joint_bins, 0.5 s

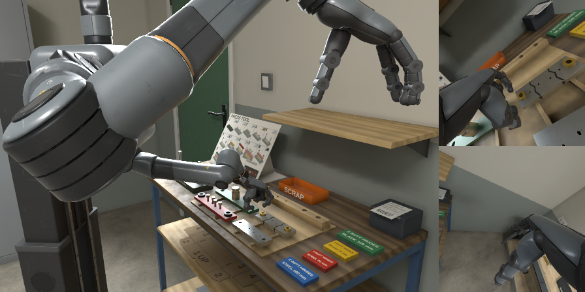R joints 45 72 -12 123 70 -98 48, 545 -267 528, 0 0 -100, 100 0 0, 96, tips 17 -13 122, 29 106 123, 6 107 125, -18 107 121. L joints -24 14 -12 111 -22 -60 55, 415 337 53, 2 2 -100, -80 -59 -3, 18, tips 17 -23 108, 26 -70 109, 6 -44 75, -13 -40 66. Torso joints 792. Base. Camera 391 -765 590, -9 96 -27, 100 9 -3

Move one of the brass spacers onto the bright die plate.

128 128 127 127 128 128 128 255 128 128 128 128 128 128 128 128 128 128 128 128 138 124 126 117 124 128 131 49 128 128 128 128 128 128 128 128 128 128 128 128 128 128 128 128
